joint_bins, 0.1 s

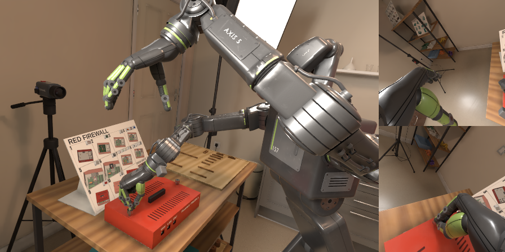R joints 73 23 -85 88 39 -77 76, 579 -66 106, 0 1 -100, 99 -12 0, 0, tips 14 41 122, 24 46 124, 5 49 124, -10 41 60, -21 40 54. L joints 110 23 -68 72 71 -99 44, 577 121 479, 0 0 -100, -100 0 0, 96, tips 15 12 123, 21 -106 124, 4 -106 125, -13 -107 122, -28 -104 102. Torso joints 442. Base. Camera 599 616 568, -25 -93 -25, -97 23 11

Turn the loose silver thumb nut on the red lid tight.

130 114 129 111 130 105 160 0 128 128 128 128 128 128 128 128 128 128 128 128 128 128 128 128 128 128 128 128 128 128 255 128 128 128 128 128 128 128 128 128 128 128 128 128 128 128 128 128 128 128
